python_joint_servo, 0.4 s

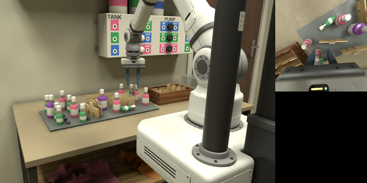R joints 4 36 101 -1 43 18, 605 -39 121, 0 -1 -100, 36 93 -1, 38. Torso joints 496. Base. Camera -368 515 382, 83 -50 -26, -51 -86 2
arm.servo_j([0.069, 0.626, 1.762, -0.011, 0.752, 0.307])
arm.gripper.move(0.038)
torso.move(0.496)
base.move(0.000, 0.000, 0.000)

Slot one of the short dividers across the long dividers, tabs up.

arm.servo_j([-0.022, 0.666, 1.775, -0.007, 0.699, 0.445])
